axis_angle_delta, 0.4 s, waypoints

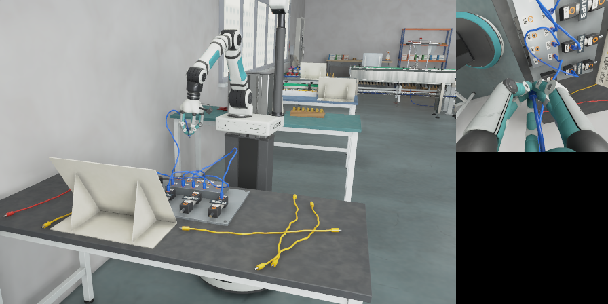R 615 -15 1089, 6 -12 -99, 45 -88 14, 9, tips 0 -12 146, 11 -4 147, 7 10 147, -8 10 146, -12 -4 146. Base. Camera 2079 852 1499, -87 -40 -29, -42 91 1

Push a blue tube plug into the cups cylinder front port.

position: 0.0 0.0 0.0; gripper: 0.0; thumb: 0.0 1.7 -1.0; index: -2.6 0.8 -1.9; middle: -1.5 -2.2 -1.8; ring: 1.5 -2.0 -1.7; little: 2.3 0.7 -1.7
base: 5.7 2.5 0.0
